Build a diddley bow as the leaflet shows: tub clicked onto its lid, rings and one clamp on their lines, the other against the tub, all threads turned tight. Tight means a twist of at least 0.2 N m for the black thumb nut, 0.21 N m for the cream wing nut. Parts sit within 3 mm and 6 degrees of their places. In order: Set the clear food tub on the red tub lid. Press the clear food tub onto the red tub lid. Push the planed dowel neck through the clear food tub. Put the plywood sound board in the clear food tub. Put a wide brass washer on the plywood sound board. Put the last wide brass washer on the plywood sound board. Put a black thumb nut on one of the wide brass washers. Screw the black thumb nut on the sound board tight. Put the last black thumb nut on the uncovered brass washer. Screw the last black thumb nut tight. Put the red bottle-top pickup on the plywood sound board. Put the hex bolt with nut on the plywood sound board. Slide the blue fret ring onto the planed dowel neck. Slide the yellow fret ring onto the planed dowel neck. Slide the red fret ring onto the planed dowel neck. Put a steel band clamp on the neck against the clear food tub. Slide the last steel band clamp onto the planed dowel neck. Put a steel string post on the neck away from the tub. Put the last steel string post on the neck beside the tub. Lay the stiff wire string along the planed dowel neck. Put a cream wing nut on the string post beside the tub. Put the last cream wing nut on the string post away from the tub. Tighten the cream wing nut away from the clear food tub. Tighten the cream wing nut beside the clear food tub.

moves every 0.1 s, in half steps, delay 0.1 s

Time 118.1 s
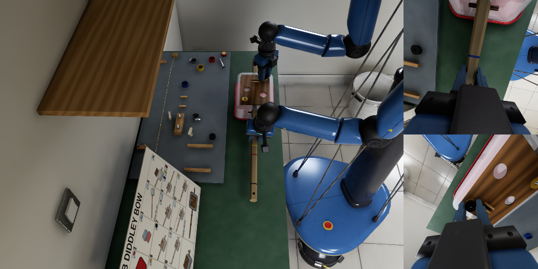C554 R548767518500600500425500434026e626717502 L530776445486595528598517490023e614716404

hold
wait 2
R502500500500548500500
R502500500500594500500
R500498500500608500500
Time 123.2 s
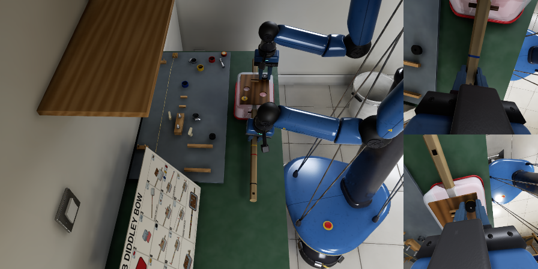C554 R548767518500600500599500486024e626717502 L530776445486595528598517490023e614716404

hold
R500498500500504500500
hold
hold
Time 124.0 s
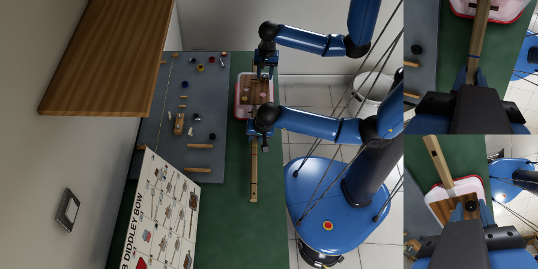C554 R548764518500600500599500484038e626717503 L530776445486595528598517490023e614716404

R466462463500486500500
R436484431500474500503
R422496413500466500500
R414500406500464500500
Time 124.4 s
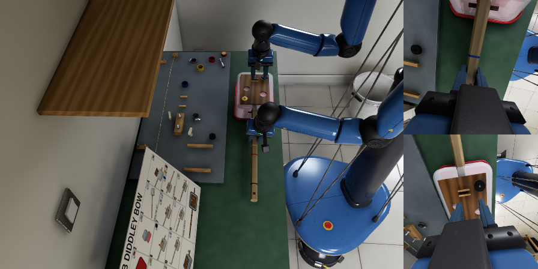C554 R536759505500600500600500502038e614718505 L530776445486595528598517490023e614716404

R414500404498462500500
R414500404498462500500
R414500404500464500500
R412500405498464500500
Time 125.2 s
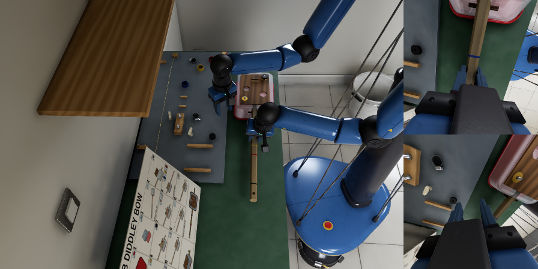C554 R501760465501600500585499552041e578710493 L530776445486595528598517490023e614716404

R453558449500480502500
R476564475500490502500
R493544493498496500500
hold
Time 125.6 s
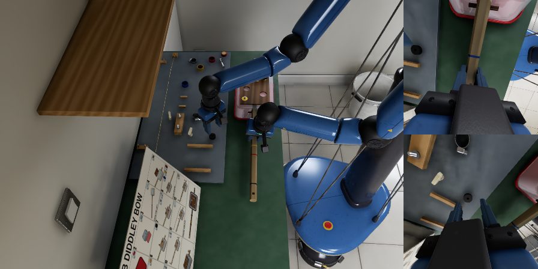C554 R492773456501600500578499563044e565701485 L530776445486595528598517490023e614716404

hold
hold
R497518496500512502497
R493536493500522502496
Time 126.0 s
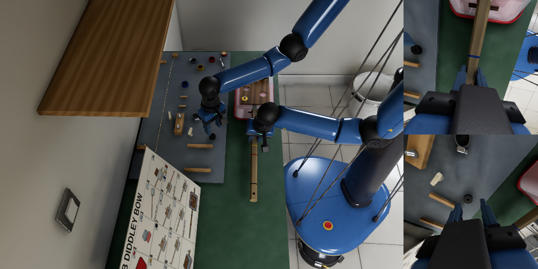C554 R492773456500600500579500562044e565702485 L530776445486595528598517490023e614716404

R493538493500520500500
R493530497500514500500
R498524498500508500500
R500518500
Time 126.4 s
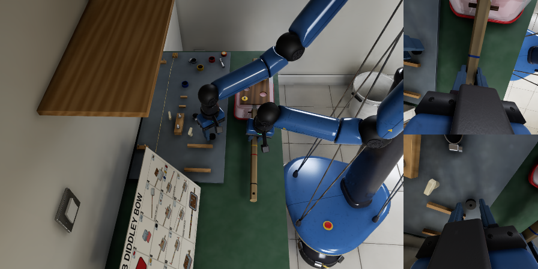C554 R490782454500600500586500550040e561698483 L530776445486595528598517490023e614716404

R502512500
hold
hold
R500498500500500500480
hold
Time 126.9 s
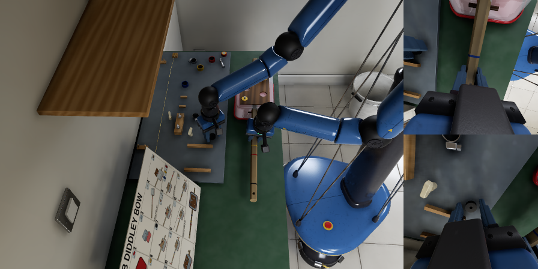C554 R491783454500600500587500550040e560698483 L530776445486595528598517490023e614716404

hold
hold
hold
hold
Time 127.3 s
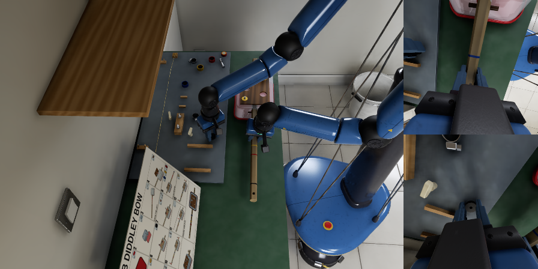C554 R490783454500600500587500550025e560698483 L530776445486595528598517490023e614716404

R500498500
R500486500
R500472502
R500466502
R502468500
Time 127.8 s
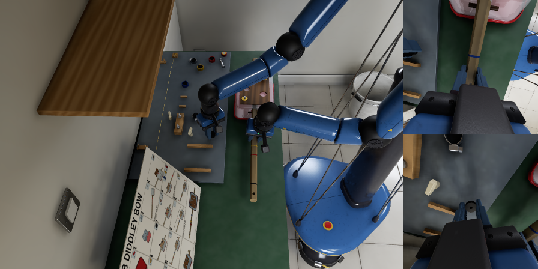C554 R490778455500600500587500550025e562699484 L530776445486595528598517490023e614716404

R500480500
R500494500
hold
hold
R505468503500486500500
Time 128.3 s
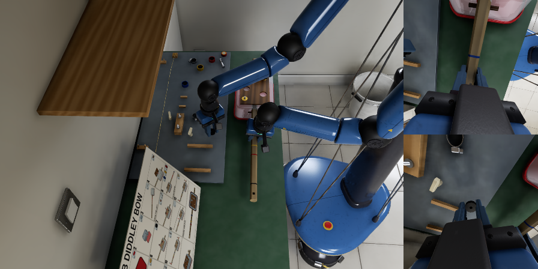C554 R490776455500600500587500550025e563700484 L530776445486595528598517490023e614716404

R511436508500470500500
R519418515500452500500
R523414521500436500500
R526440524500426500500
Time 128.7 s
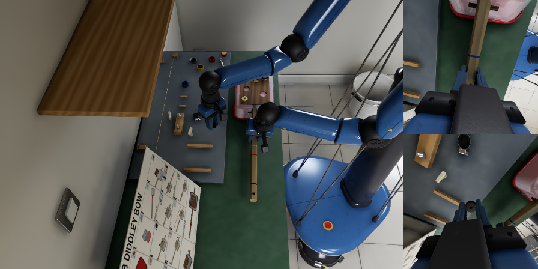C554 R493761457499600500569501572025e569704487 L530776445486595528598517490023e614716404

R528474524502422498500
R528492524502422498500
R526498524500422500500
R528500524500422500500
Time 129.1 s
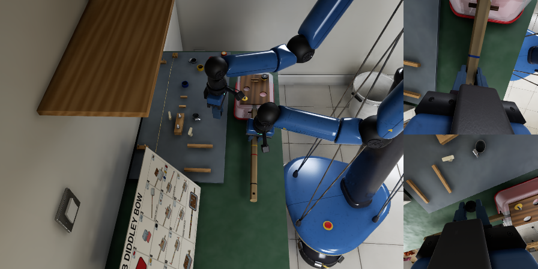C554 R498756461500600500525500597025e573707490 L530776445486595528598517490023e614716404

R528500524500422500500
R528500524500422500500
R528500524502422498500
R526500524502422500500
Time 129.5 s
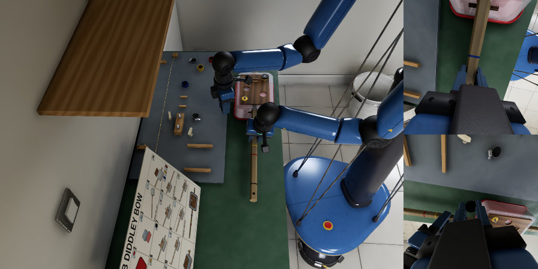C554 R505756467500600499466501594025e579711493 L530776445486595528598517490023e614716404

R526500522500422500500
R528500524500424500500
R528500524500424500500
R526500522502422500500
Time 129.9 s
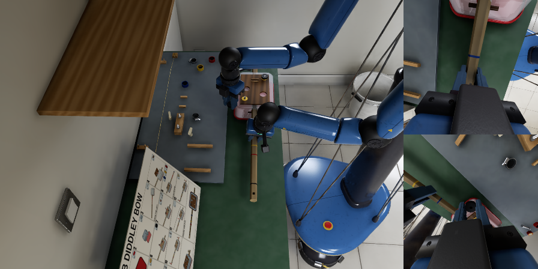C554 R511756473500600500415500553025e587714497 L530776445486595528598517490023e614716404

R526500524502422500500
R528500524500422500500
R528500524500422500500
R528500524500422500500
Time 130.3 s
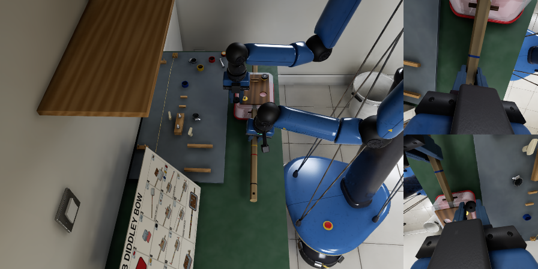C554 R517756478500600500400500496025e593716499 L530776445486595528598517490023e614716404

R526498522500422500500
R526500522502422500500
R528502524502422500500
R528508524500422498500
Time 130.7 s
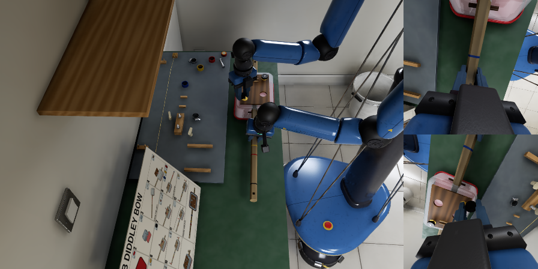C554 R523756483500600501420500440025e599717502 L530776445486595528598517490023e614716404

R526514524500424498500
R521520519500434500500
R517524516500450500500
R509516509500472500500
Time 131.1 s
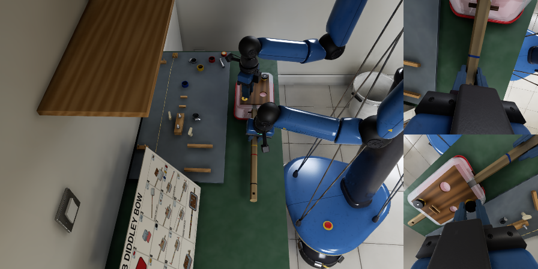C554 R528759488500600500461500408025e605718503 L530776445486595528598517490023e614716404

hold
hold
R492502503
R485504506500498500500
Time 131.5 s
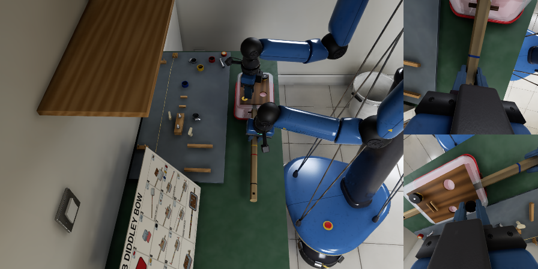C554 R529761489500600500468500405025e605718503 L530776445486595528598517490023e614716404

R481504507
R483504507500500502500
R490506504
R496506501
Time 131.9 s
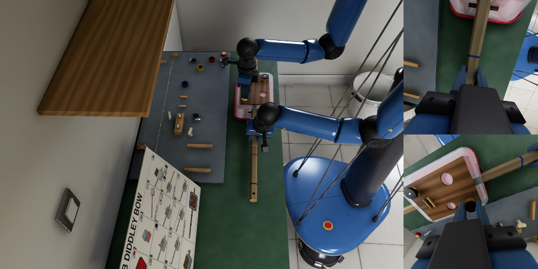C554 R525762490500600500469500405025e603717503 L530776445486595528598517490023e614716404

R500510500
R500514500
R500514500
R500512500
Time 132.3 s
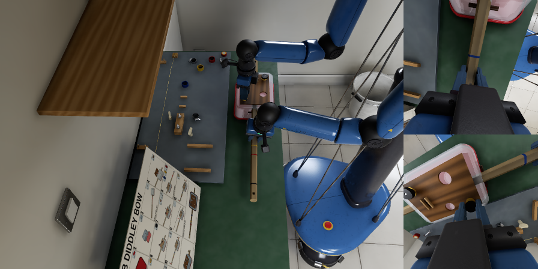C554 R525765490500600500469500405025e603717503 L530776445486595528598517490023e614716404

hold
hold
hold
hold
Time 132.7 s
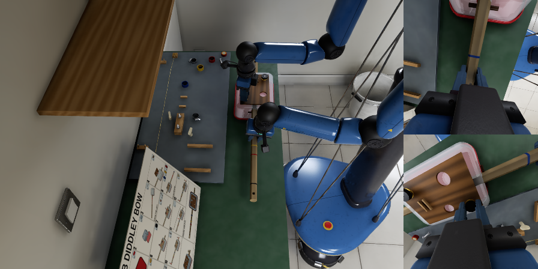C554 R525766490500600500469500405024e603717503 L530776445486595528598517490023e614716404

hold
R502498500498546500500
R502498500498592498500
R502498500498606498500
R500498500498608500500
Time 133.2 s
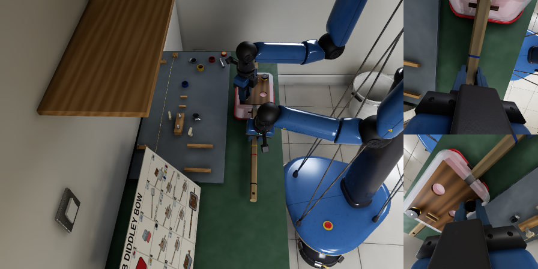C554 R525766490500600500431500428024e603717503 L530776445486595528598517490023e614716404

R500498500500610500500
R500498500500610500500
R502498500500608500500
R502498500500608500500
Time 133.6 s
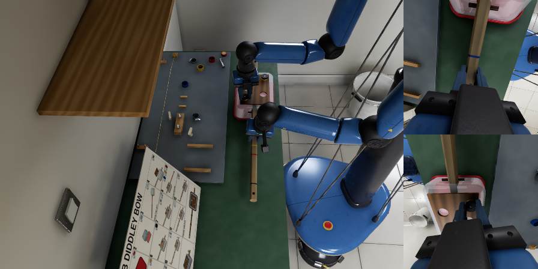C554 R525766490500600500401500513024e604717503 L530776445486595528598517490023e614716404

R502498500500610500500
R500498500500610500500
R500498500500608500500
R500498500500608500500
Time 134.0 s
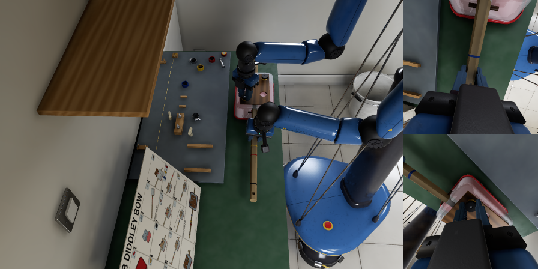C554 R525766490500600500434500576024e604717503 L530776445486595528598517490023e614716404

R502498500500610500500
R502498500500610500500
R500498498500608500500
R500498498500608500500
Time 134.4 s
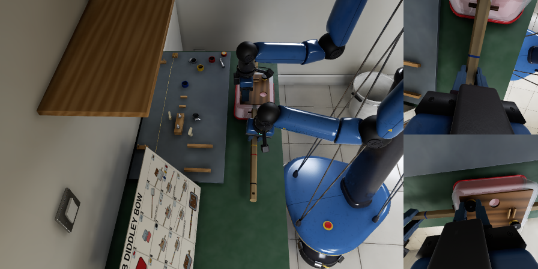C554 R525766490500600500522500598024e604717503 L530776445486595528598517490023e614716404

R500498500500610500500
R500498500500610500500
R500500500500610500500
R500500500500608500500
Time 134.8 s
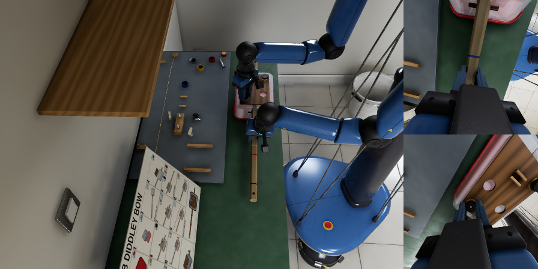C554 R525766490500600500587500549024e603717503 L530776445486595528598517490023e614716404

R500500500500608500500
R500500500500610500500
R502500500500610500500
R502500500500608500500
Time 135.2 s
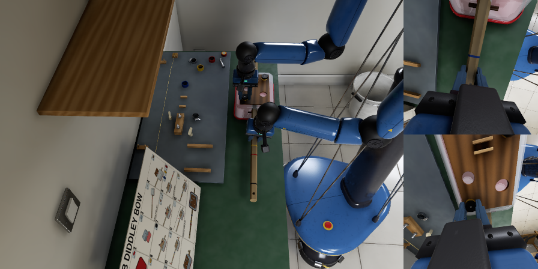C554 R525766490500600500595500468024e603717503 L530776445486595528598517490023e614716404

R500500500500608500500
R500500500500602500500
R500500500500564500500
hold
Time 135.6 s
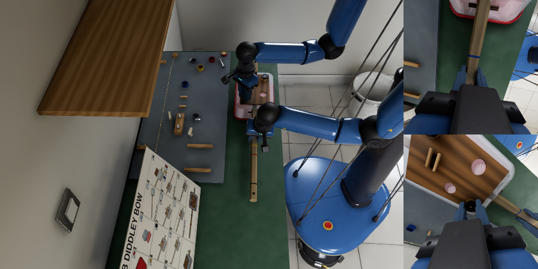C554 R525766490500600500556500417024e603717503 L530776445486595528598517490023e614716404

hold
hold
R502500500500500500511
hold
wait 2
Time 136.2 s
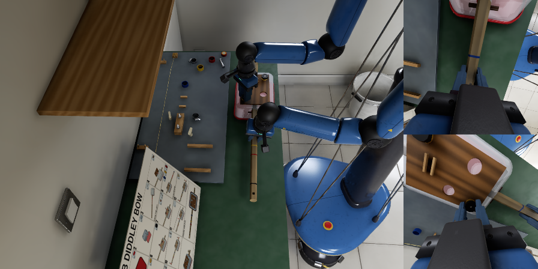C554 R525766490500600500553500415035e603717503 L530776445486595528598517490023e614716404

R500498500
hold
R500500500500474500500
R500500500500428500500
R500500500500396500500
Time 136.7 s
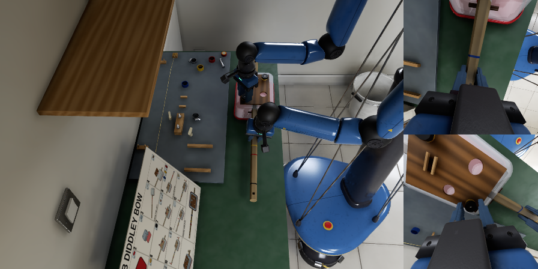C554 R525766490500600500559500420035e603717503 L530776445486595528598517490023e614716404

R500500500500388500500
R500500500500386500500
R500498500500386500500
R500498500500386500500
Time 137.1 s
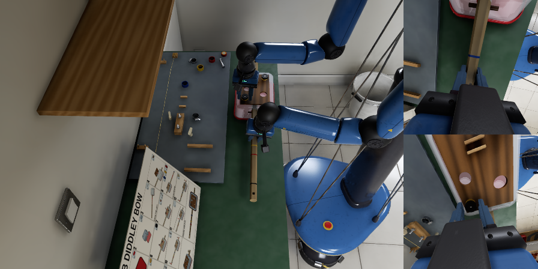C554 R525766490500600500599500489035e603717503 L530776445486595528598517490023e614716404

R500500500500386500500
R500500500500386500500
R500500500500386500500
R500500500500386500500
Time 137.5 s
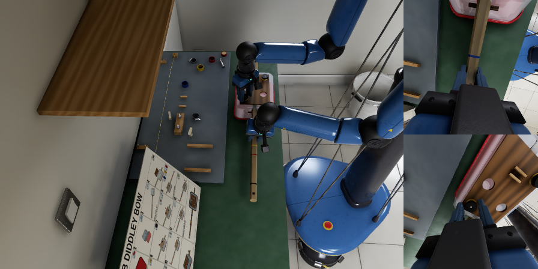C554 R525766490500600500572500569035e603717503 L530776445486595528598517490023e614716404

R502500500500386500500
R502500500502386500500
R500498500502386500500
R500498500500386500500
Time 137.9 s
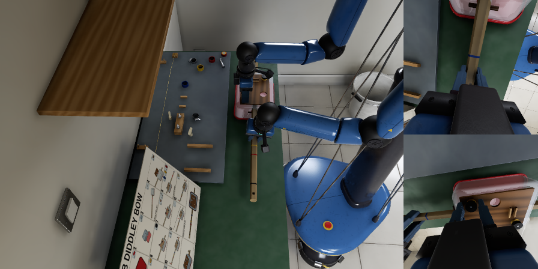C554 R525766490500600500483499598035e604717503 L530776445486595528598517490023e614716404

R500500500500386500500
R500500500500386500500
R500500500500386500500
R500500500500386500500
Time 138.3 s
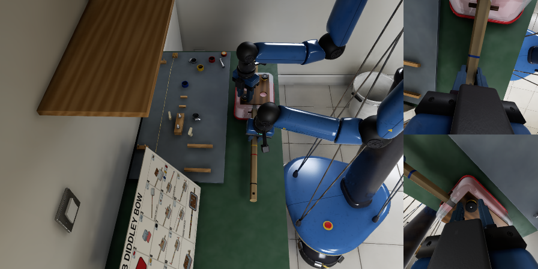C554 R525766490500600500419500559035e604717503 L530776445486595528598517490023e614716404

R500500500500386500500
R500498500500386500500
R500498500500386500500
R500500500500386500500
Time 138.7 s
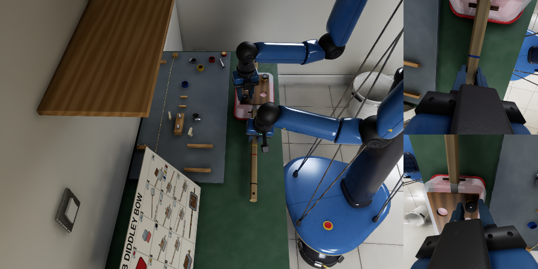C554 R525766490500600500403500476035e603717503 L530776445486595528598517490023e614716404

R500500500500386500500
R500500500500412500485
R500500500500458500500
hold
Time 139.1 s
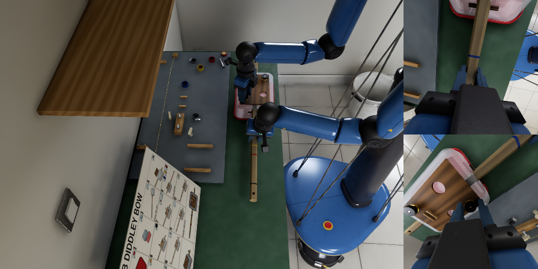C554 R525766490500600500449500414035e603717503 L530776445486595528598517490023e614716404

hold
hold
hold
R500498500500500500494
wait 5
R500496500
hold
hold
R502498502500544502500
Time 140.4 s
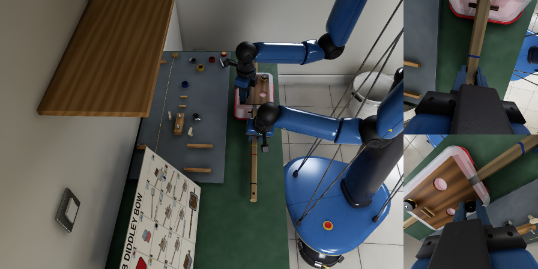C554 R525766490500600500453500412026e603717503 L530776445486595528598517490023e614716404

R502498502500590502500
R502498502500606500500
R502498500500606500500
R500498500500606500500
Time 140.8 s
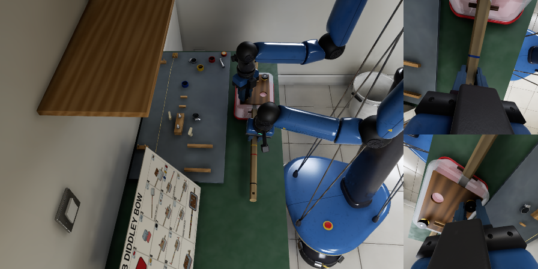C554 R525766490500600500410500457026e604717503 L530776446486595528598517490023e614716404

R500498500500604500500
R500498500500604500500
R502498500500606500500
R502498500500606500500
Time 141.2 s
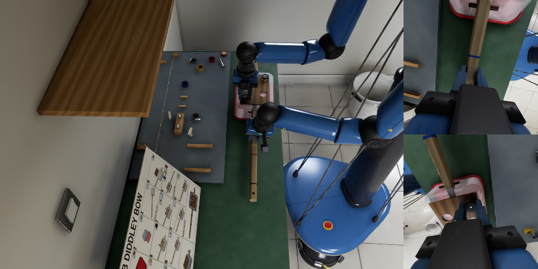C554 R525766490500600500406500535026e604717503 L530776445486595528598517490023e614716404

R502498500500606500500
R500498500500606500500
R500498500500606498500
R500496500500604498500
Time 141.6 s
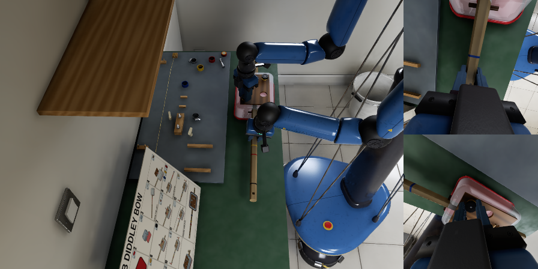C554 R525766490500600500452500588026e604717503 L530776445486595528598517490023e614716404

R502496500500604500500
R500498500500606500500
R500498500500606500500
R502498500500606500500
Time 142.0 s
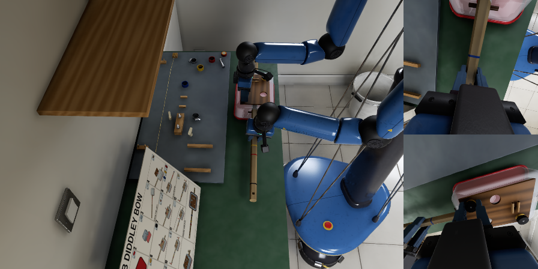C554 R525766490500600500530500595026e603717503 L530776445486595528598517490023e614716404

R502498500500606500500
R500498500500606500500
R500498500500606500500
R500498500500604500500
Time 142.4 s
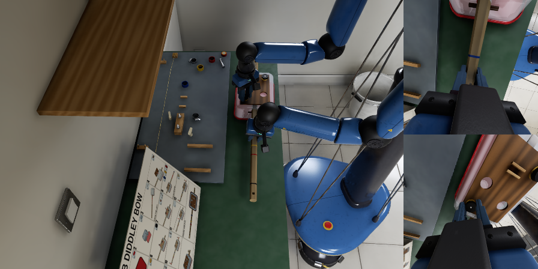C554 R525767490500600500594500535026e604717503 L530776445486595528598517490023e614716404

R502498500500604500500
R502498500500606500500
R500498500500606500500
R500498500500606500500
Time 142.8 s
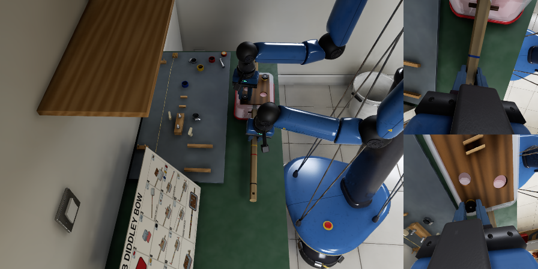C554 R525767490500600500594500466026e604717503 L530776445486595528598517490023e614716404

R500498500500598500500
R500498500500562500500
hold
hold
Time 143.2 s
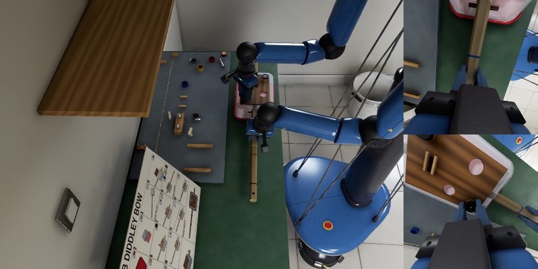C554 R525767490500600500552500415026e604717503 L530776445486595528598517490023e614716404

hold
R500498500500500500510
hold
hold
hold
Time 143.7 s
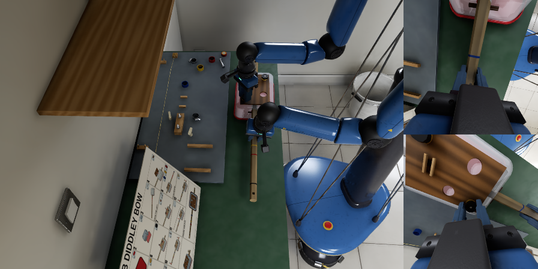C554 R525766490500600500552500415036e604717503 L530776445486595528598517490023e614716404

R502498500500474498500
R500498500500428498500
R500500500500396500500
R500500500500386500500
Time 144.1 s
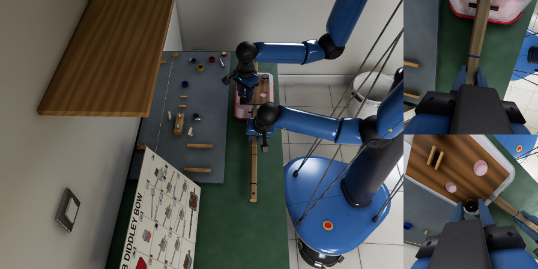C554 R525766490500600500579499439036e603717503 L530776445486595528598517490023e614716404

R500498500500386500500
R500498500500386500500
R500500500500386500500
R500500500500386500500
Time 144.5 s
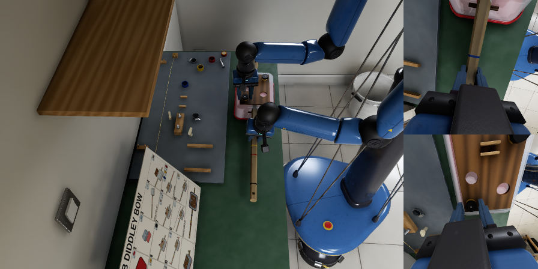C554 R525766490500600500598500521036e603717503 L530776445486595528598517490023e614716404

R500500500500386500500
R500500500500386500500
R502500500500386500500
R502498500500386500500
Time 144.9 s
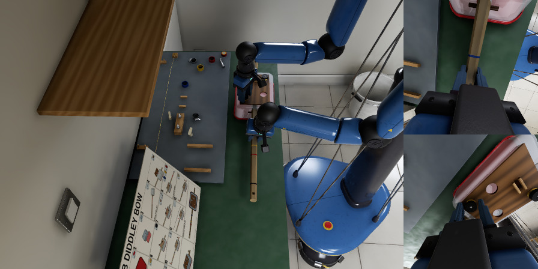C554 R525766490500600500547500588036e603717503 L530776445486595528598517490023e614716404

R500498500500386500500
R500500500500386500500
R500500500500386500500
R500500500500386500500
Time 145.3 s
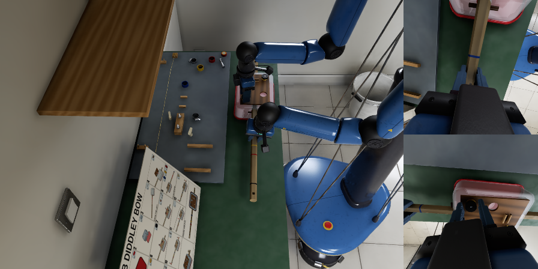C554 R525766490500600500462500593036e604717503 L530776445486595528598517490023e614716404

R500500500500386500500
R500500500500386500500
R500498500500386500500
R500498500500386500500
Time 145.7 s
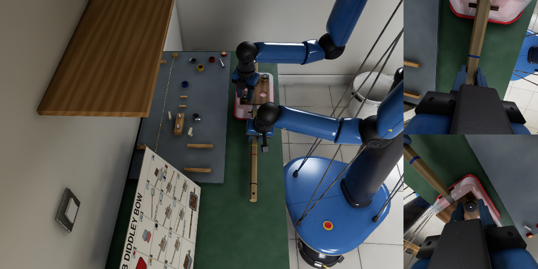C554 R525766490500600500409500541036e603717503 L530776445486595528598517490023e614716404

R500500500500386500500
R500500500500386500500
R500500500500386502500
R502500500500386502500
